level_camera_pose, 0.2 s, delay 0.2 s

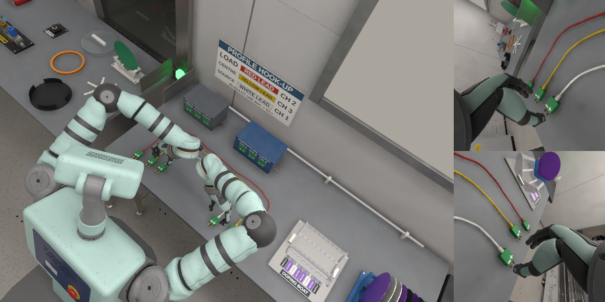R 96 1053 375, -21 96 -21, 71 0 -70, 46, tips 13 10 105, 18 69 106, 3 69 105. L -119 1053 584, -21 96 -21, 71 0 -70, 46, tips 13 -11 104, 18 -69 105, 3 -69 105. Base. Camera 1900, 10 85 52, 99 -12 0
R524763344479596479571500430046t500500500i500500500m500500500 L470763396479596479571500430046t500500500i500500500m500500500 B500500500

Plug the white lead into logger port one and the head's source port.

R524767344479596479571500430031t499503500i500496500m500496500 L470767397479596479571500430031t500496500i500505500m500503500
